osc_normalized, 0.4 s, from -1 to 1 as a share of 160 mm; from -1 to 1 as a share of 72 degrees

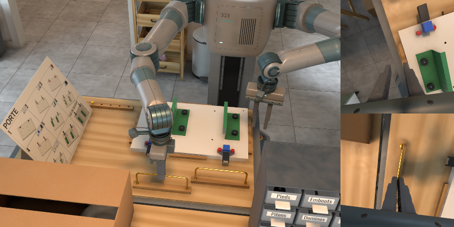R 817 -231 886, 0 0 -100, -100 1 0, 5. L 564 100 930, 0 0 -100, -18 -98 0, 30. Base. Camera 1725 -68 1935, -76 -11 -65, -13 99 -1

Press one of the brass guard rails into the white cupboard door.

[-0.124, -0.013, 0.270, 0.000, 0.002, 0.135, 1.00, 0.001, 0.003, -0.001, 0.000, 0.000, 0.000, 0.53, 0.000, 0.000, 0.000]
